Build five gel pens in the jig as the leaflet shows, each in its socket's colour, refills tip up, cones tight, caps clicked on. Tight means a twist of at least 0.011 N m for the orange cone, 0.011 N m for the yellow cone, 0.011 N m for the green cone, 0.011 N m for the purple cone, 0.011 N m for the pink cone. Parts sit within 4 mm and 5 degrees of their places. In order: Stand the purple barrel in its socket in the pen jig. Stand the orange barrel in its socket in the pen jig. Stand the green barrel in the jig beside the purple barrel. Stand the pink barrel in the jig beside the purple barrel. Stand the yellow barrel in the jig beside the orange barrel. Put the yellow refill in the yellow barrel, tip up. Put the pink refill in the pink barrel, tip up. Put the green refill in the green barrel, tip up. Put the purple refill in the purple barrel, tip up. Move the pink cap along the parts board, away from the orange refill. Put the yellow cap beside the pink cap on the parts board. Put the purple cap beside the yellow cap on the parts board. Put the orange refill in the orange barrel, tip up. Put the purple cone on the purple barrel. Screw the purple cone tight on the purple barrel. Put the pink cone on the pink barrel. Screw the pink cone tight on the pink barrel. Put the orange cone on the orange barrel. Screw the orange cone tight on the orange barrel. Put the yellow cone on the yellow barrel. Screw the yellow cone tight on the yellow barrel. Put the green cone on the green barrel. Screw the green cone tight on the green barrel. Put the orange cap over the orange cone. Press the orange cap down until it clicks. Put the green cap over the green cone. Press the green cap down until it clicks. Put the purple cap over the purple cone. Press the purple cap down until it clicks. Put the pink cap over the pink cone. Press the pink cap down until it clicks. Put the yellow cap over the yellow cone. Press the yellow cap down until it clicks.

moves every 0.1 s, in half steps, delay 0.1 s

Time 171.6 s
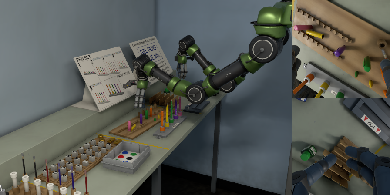C517 R557635776500600500531500405014t500484646i512515647m488516647e623633728 L495653681492594466515535593126t500575645i512426647m488426647e567621640

L502514509486494505500
hold
hold
hold
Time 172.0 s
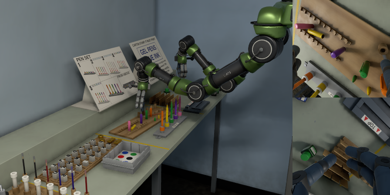C517 R557635776500600500531500405014t500484646i512515647m488516647e623633728 L495656683490590457511544589126t500575645i512426647m488426647e568619644

hold
R498506477500498500500 L503510497
R495512459499496499500 L503524497
R493520439499492499500 L503532497501502501500
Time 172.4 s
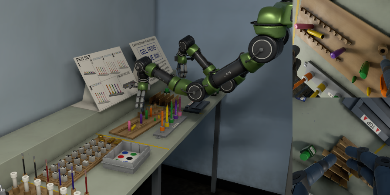C517 R557635774500600500531500405014t500484646i512515647m488516647e623633728 L495656683490590457511544589126t500575645i512426647m488426647e568620644

R490522433499492499500 L502532496
R490522430497492500500 L503526497
R490522430497492500500 L503518497500500500500
R490524430497492500500 L501510499
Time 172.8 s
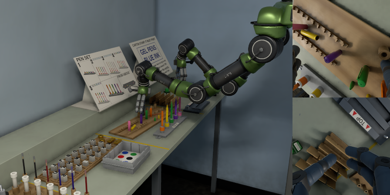C517 R555639763501600499535499406014t500484646i512515647m488516647e624636723 L495662683489590458511543589126t500575645i512426647m488426647e569621643

R490524430500492500500
R490524430500492500500 L503502500
R490522430499492499500 L506500500
R490522430499490499500 L508500500
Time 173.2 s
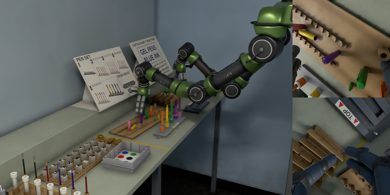C517 R553643752501600499540499408014t500484646i512515647m488516647e626639717 L495662683489590458511543589126t500575645i512426647m488426647e569621643

R490524430497490500500 L513500502
R489524432497492500500 L514500503t500501500
R490522430497492500500 L515500505
R490522430499492499500 L513500505
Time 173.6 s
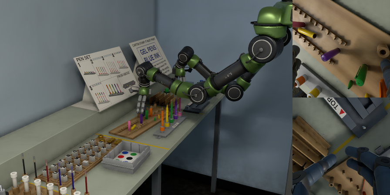C517 R551648740501600498545497410014t500484646i512515647m488516647e628641712 L496662683489590458511543590126t500575645i512426647m488426647e570622643

R492522432500492500500 L511500503
R490522436500492500500 L510500502t500501500
R493520444499492501500
R495512462 L506498500
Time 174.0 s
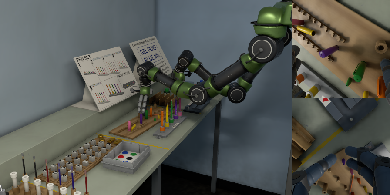C517 R550651730502600498548497412014t500484646i512515647m488516647e629642707 L497662684489590458511543590126t500575646i512426647m488426647e571623643

L504496499
L500492497
L496488496
L489488494
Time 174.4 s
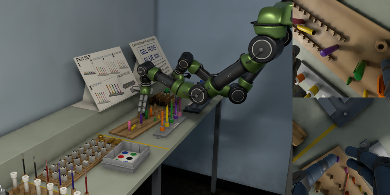C517 R549653725502600497550497414014t500484646i512515647m488516647e630642705 L497662684489590458511543589126t500576646i512426647m488426647e571623643

L485492492t500499500
L485496492
L489498494
L493500495
